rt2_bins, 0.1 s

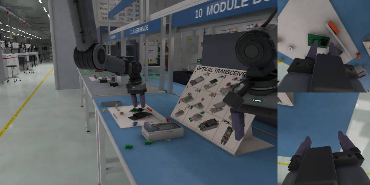R 258 -260 146, 26 -3 -97, 3 -100 4, 94. L 437 434 40, 15 -5 -99, 35 -93 10, 40. Base. Camera -209 -427 341, 58 78 -21, 80 -60 0

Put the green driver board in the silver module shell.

0 128 128 128 128 128 128 0 129 128 125 128 128 128 145 128 128 128
